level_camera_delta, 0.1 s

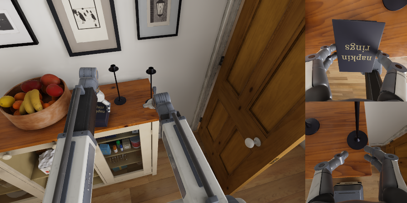R 2 661 622, -14 77 62, 97 -1 24, 38, tips 0 -28 145, 12 27 147, -12 27 146. L -293 632 557, -12 99 8, 99 12 5, 91, tips 0 56 146, 12 -52 146, -12 -52 146. Camera 1648, 0 71 70, 100 0 0

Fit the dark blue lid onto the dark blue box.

R500500500500500500501t500500500m500500500 L496501504500500500485t500495501i500505500m500504500
